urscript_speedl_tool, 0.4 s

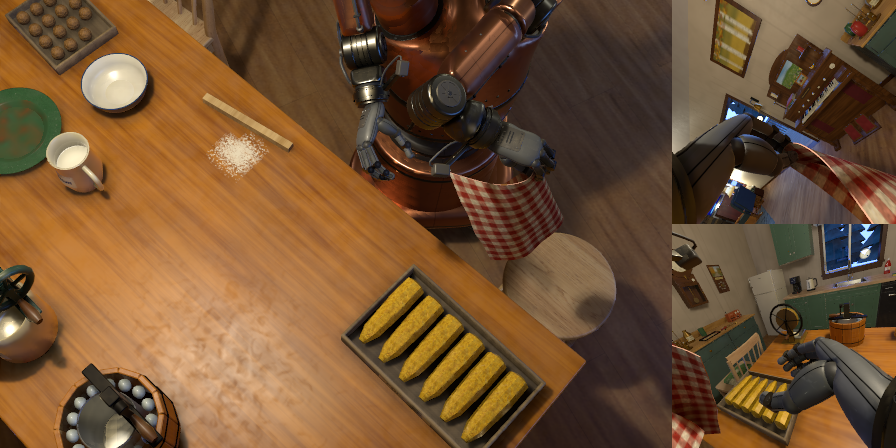R 93 1257 646, 67 45 -59, -67 1 -75, 43, tips 12 12 104, 18 67 106, 4 67 106, -10 67 102. L 303 1153 574, 46 89 -3, -81 43 40, 0, tips 13 -35 103, 17 -47 105, 4 -48 104, -10 -46 101. Camera 2418, -1 92 39, 100 1 0

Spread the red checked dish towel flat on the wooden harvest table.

speedl(in_tool([0.122, -0.048, 0.066, 0.05, 0.08, -0.01]), a=5) # right
rq_move(121) # right
set_thumb([0.000, 0.000, 0.000]) # right
set_index([0.000, 0.000, 0.000]) # right
set_middle([0.000, 0.000, 0.000]) # right
set_ring([0.000, 0.000, 0.000]) # right
speedl(in_tool([0.000, 0.000, 0.000, 0.00, 0.00, 0.00]), a=5) # left
rq_move(255) # left
set_thumb([0.000, 0.000, 0.000]) # left
set_index([0.000, 0.000, 0.000]) # left
set_middle([0.000, 0.000, 0.000]) # left
set_ring([0.000, 0.000, 0.000]) # left
